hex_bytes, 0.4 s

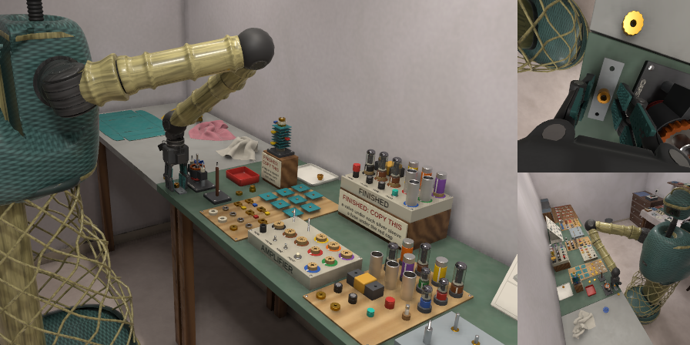R -279 798 1815, -1 100 0, 83 1 55, 40. Base. Camera 819, 1 38 92, 100 -2 0

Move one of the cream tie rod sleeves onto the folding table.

802808559800800800A59800800800
